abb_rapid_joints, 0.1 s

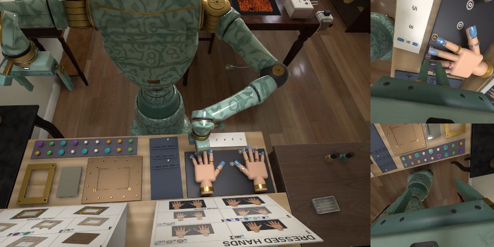R joints 123 68 -86 124 -116 135 -171, 358 -295 1142, -1 1 -100, 1 -100 -1, 110. L joints 86 43 -100 108 93 -88 14, 469 190 851, 14 2 -99, 98 13 14, 18. Torso joints 315. Base. Camera 784 75 1682, -47 7 -88, 5 100 5
T_ROB_R: MoveAbsJ [122.8,67.9,-86.0,124.0,-116.1,135.4,-171.1], vmax, fine, tool0;
T_ROB_R: g_MoveTo 110.0;
T_ROB_L: MoveAbsJ [85.7,42.7,-100.2,108.4,92.8,-88.1,13.7], vmax, fine, tool0;
T_ROB_L: g_MoveTo 18.4;
Set_torso [315.2];
Set_base [0.0,0.0,0.0];

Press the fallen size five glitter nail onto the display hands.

T_ROB_L: MoveAbsJ [85.2,42.5,-100.3,107.9,92.1,-87.6,13.5], vmax, fine, tool0;
T_ROB_L: g_MoveTo 16.8;
Set_base [0.1,0.1,0.0];
